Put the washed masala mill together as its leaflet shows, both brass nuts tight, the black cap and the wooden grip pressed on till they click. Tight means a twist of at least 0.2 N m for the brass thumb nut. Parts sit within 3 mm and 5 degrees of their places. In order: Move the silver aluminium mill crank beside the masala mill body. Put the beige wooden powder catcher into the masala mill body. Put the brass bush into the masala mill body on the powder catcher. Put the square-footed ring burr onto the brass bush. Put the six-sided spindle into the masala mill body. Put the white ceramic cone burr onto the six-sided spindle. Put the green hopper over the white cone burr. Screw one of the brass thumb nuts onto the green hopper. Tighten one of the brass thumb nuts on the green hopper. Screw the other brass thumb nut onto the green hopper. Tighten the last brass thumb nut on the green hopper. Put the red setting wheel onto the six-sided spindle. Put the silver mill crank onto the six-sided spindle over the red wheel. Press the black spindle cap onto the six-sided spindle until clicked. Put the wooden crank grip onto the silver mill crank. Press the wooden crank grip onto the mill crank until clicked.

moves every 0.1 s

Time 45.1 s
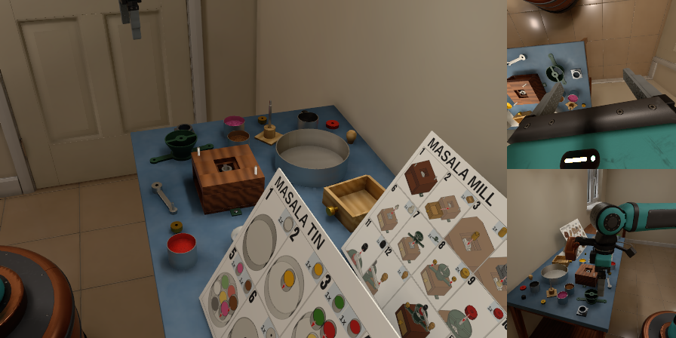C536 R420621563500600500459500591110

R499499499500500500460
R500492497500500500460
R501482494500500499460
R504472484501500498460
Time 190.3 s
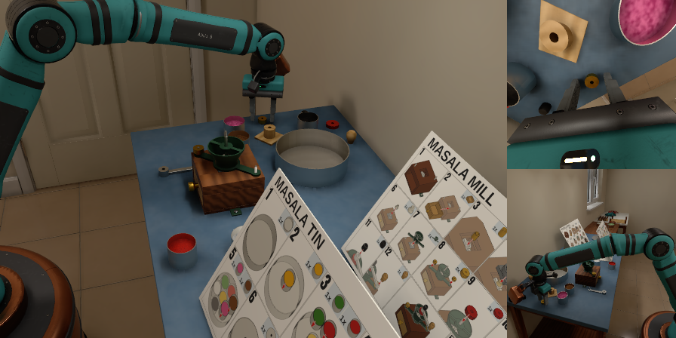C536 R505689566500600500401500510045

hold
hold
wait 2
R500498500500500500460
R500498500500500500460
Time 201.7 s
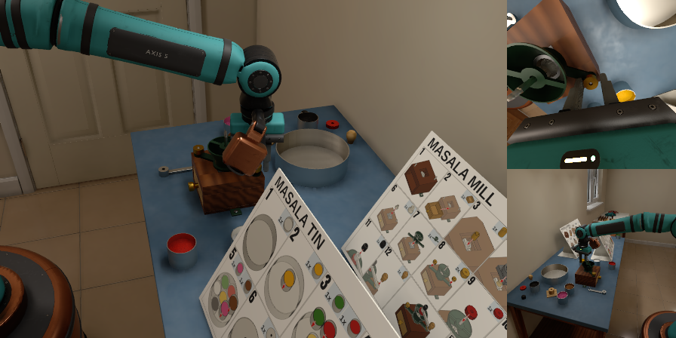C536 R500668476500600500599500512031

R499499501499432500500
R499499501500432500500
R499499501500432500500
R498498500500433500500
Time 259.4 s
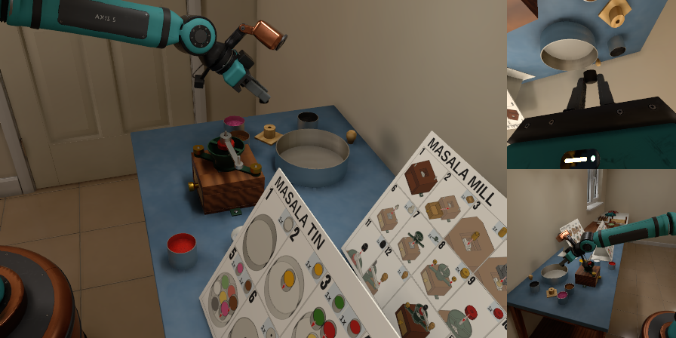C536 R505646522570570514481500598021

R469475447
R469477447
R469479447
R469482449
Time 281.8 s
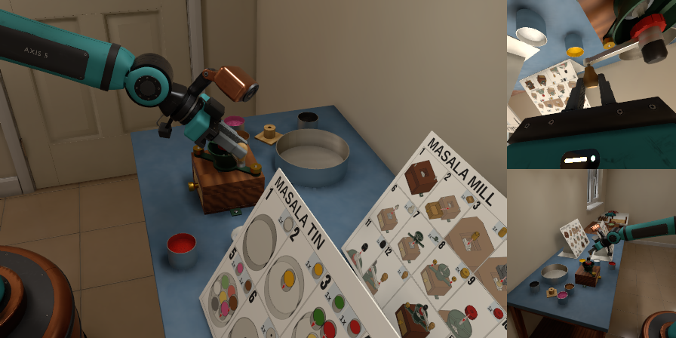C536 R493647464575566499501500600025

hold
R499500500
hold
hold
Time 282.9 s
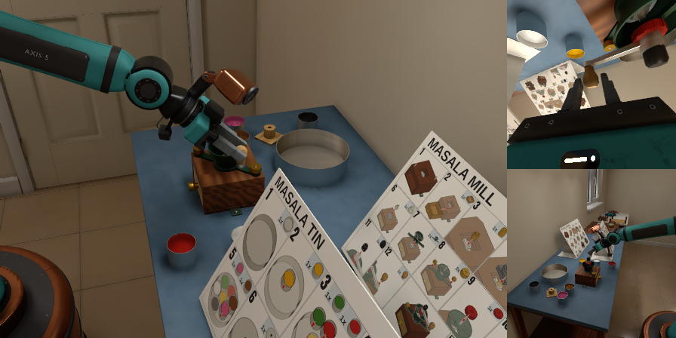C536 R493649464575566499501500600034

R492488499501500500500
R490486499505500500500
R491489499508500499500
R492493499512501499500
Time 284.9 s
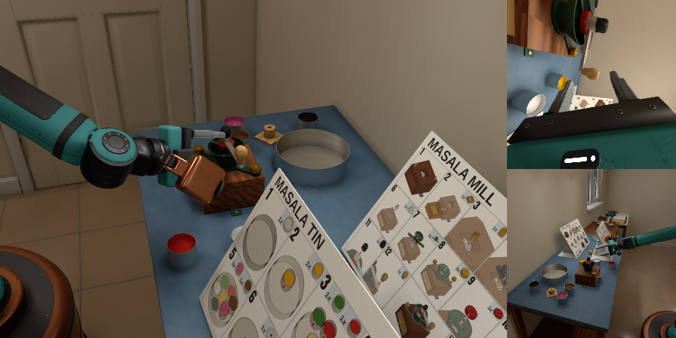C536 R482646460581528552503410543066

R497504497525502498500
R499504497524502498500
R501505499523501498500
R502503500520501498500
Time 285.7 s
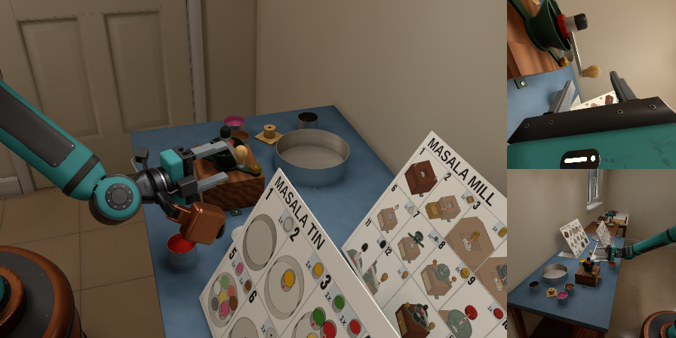C536 R485650460583500556501400499066

R522501515
R522499516
R519499515
R512498510
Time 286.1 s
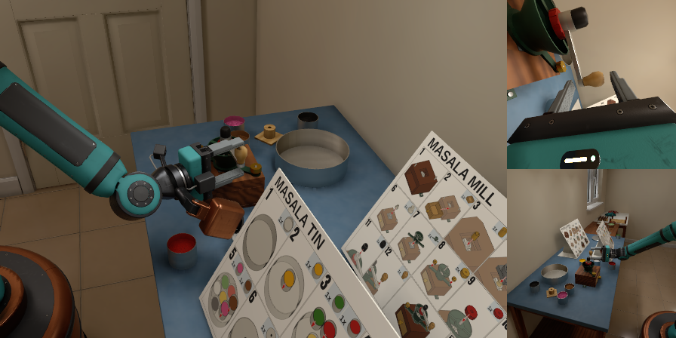C536 R493651465583499556501400498066

hold
R500498501
hold
hold
R499499500500500500460
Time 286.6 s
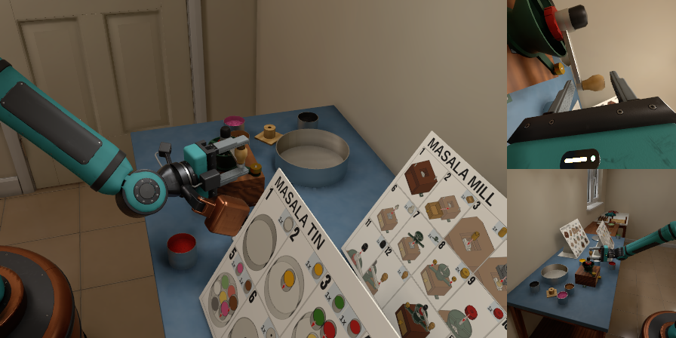C536 R494651466583499556501400498066

R499499500500500500460
R499499500500500500460
R499498500500500500460
R498498500500500500460
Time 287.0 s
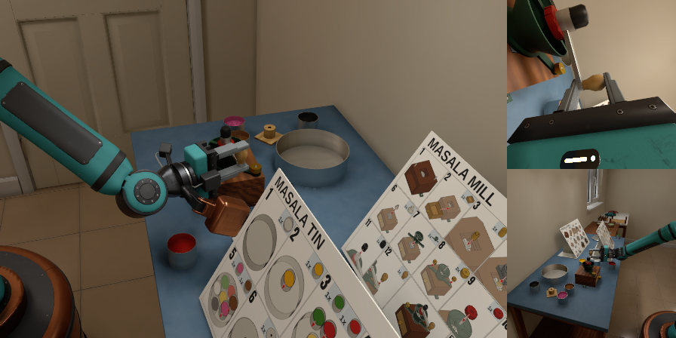C536 R494651466583500556501400498043

R498498500500500500460
hold
hold
R499498501
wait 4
R498498501
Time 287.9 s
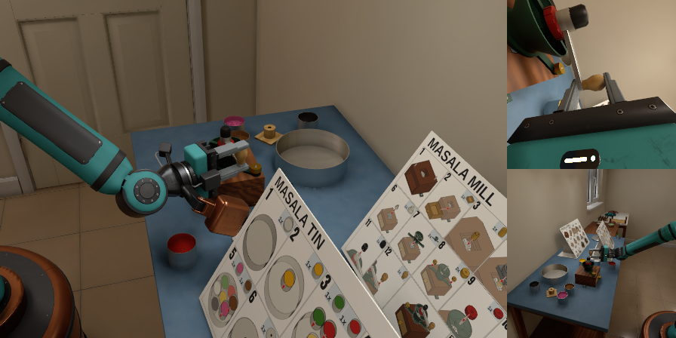C536 R494651466583500556501400498043

hold
hold
hold
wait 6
R495498497500507500500
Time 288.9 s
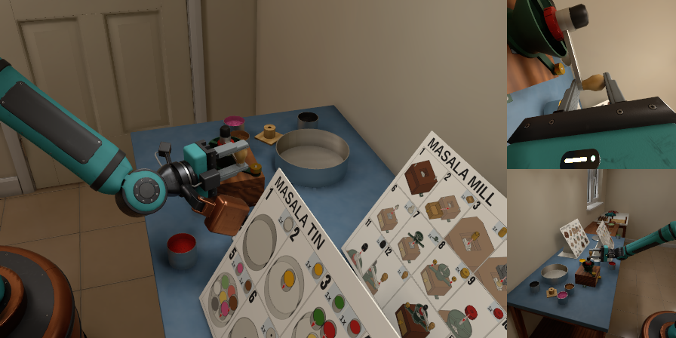C536 R494651466583500556501400498043

R491498495499512500500
R490498495499511500500
hold
hold
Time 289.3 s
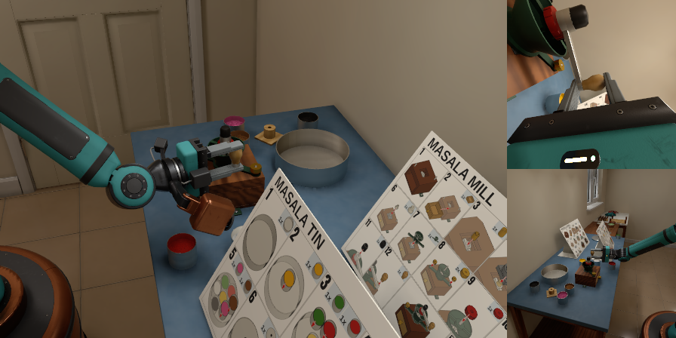C536 R492650465589500546501400499043

R499499500500500500500
hold
hold
hold
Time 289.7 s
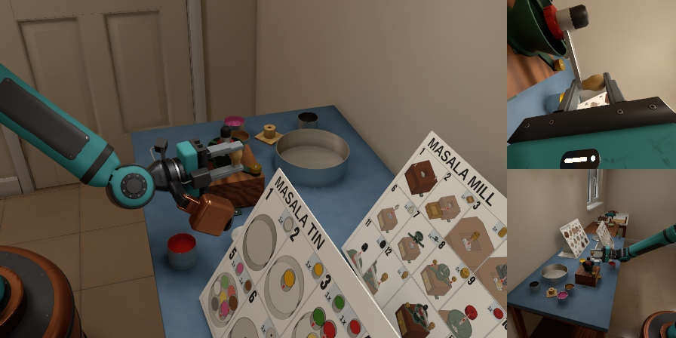C536 R492650465589500546501400499043

R499499500500500500519
hold
hold
R499498500
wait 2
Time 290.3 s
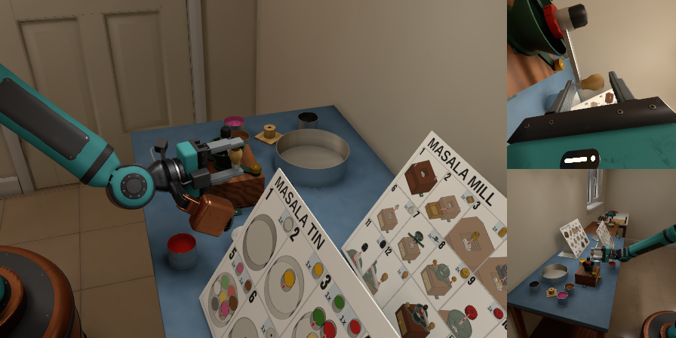C536 R492650464589500546501400499062

hold
R489499496
R479498491
R470497487
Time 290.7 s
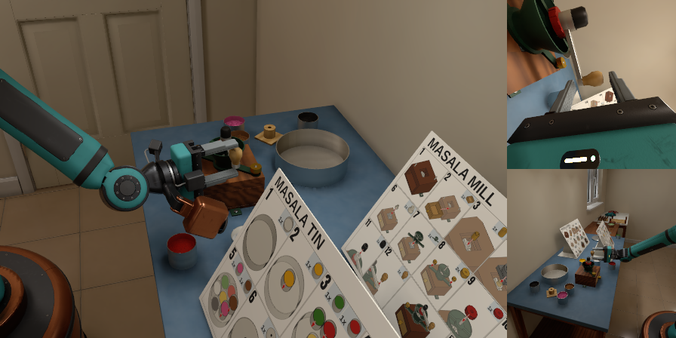C536 R488650462589500546501400499062

R469496488
R474497492497499500500
R479496497492497501500
R483495500486496502500
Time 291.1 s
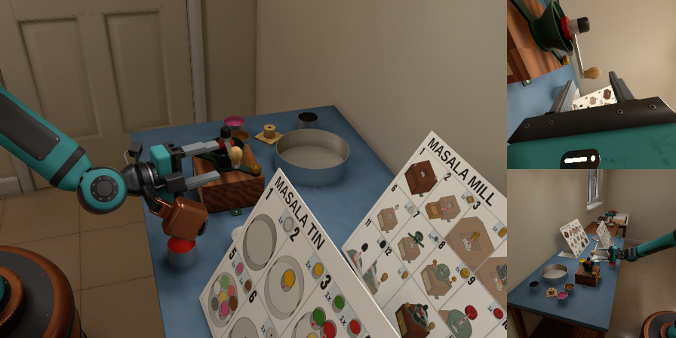C536 R479650460588503548501400505062

R484492503482495502500
R484491505478494502500
R485491507476493502500
R486490507475493503500
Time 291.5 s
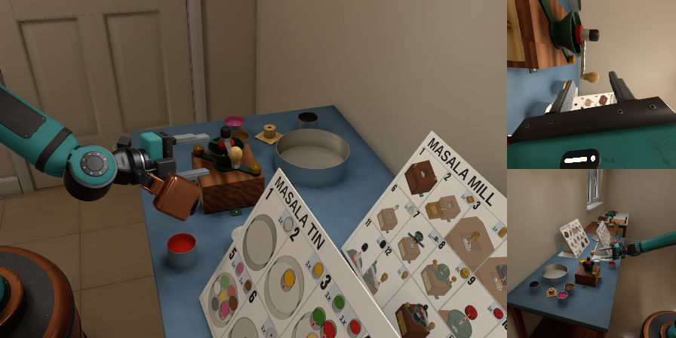C536 R474647461584519551502405531062

R487489508476493503500
R488489509476494503500
R489489509476493503500
R489489509475493503500
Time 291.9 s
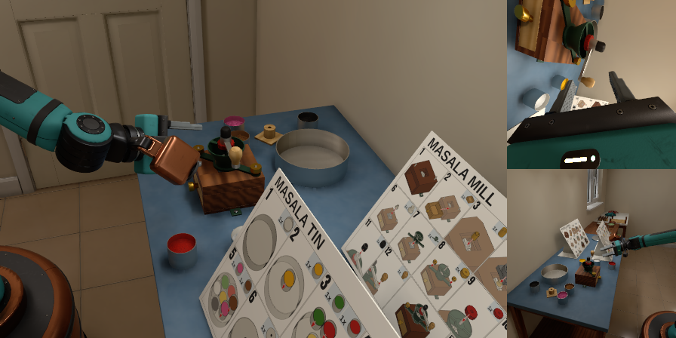C536 R470644464579537549502418558062

R489488509475493503500
R489488510475493502500
R490487510476493502500
R490487510475493503500
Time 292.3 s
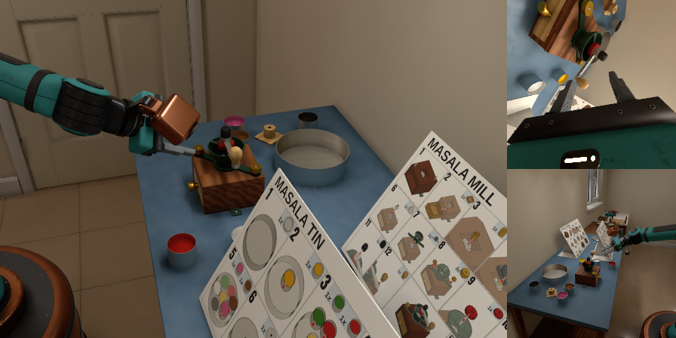C536 R467640468574553542498440580062

R490486510475494503500
R490485510475494503500
R489484511476493503500
R489483512476493503500
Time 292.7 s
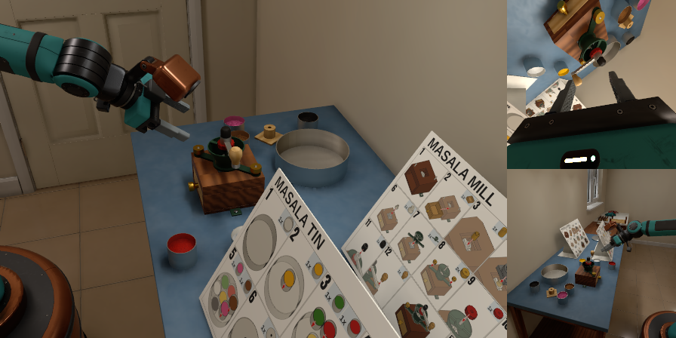C536 R463635472568567530493466594062

R489483512476493503500
R489482512477493502500
R489481512479494502500
R489480512484496502500
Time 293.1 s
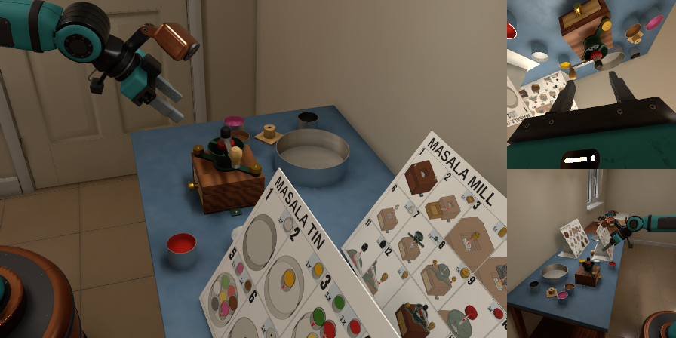C536 R460629476565575515486493599062

R489480513489497501500
R488480513494498501500
R487481513
R490486509
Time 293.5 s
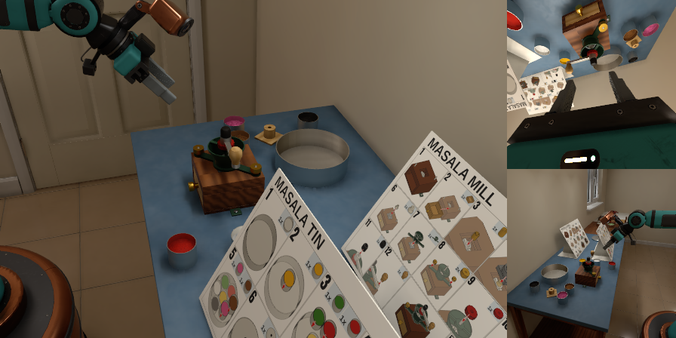C536 R456622481564576510483500599062

hold
hold
hold
hold
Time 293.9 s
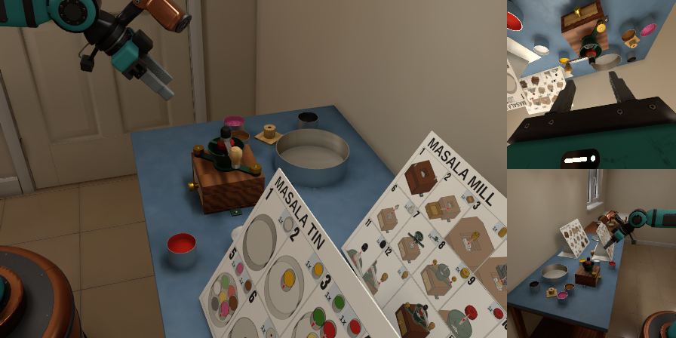C536 R455621481563577511483500599062

R499499500
hold
hold
hold
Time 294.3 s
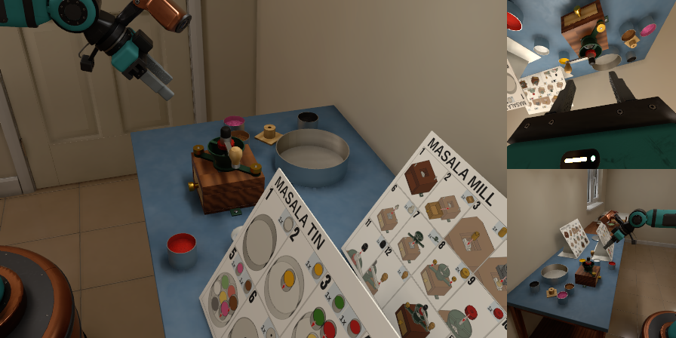C536 R455621481563577511483500599062

hold
hold
hold
hold
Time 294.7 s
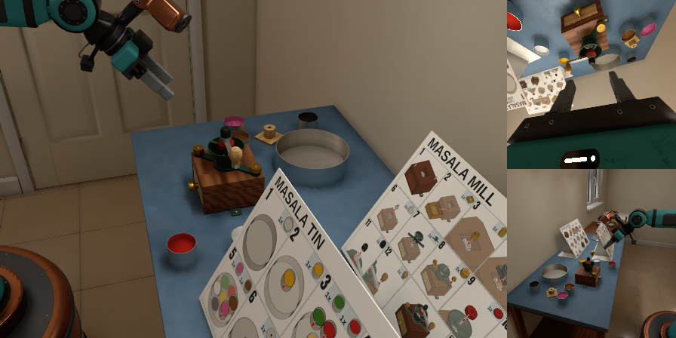C536 R455621481563577511483500599062

done
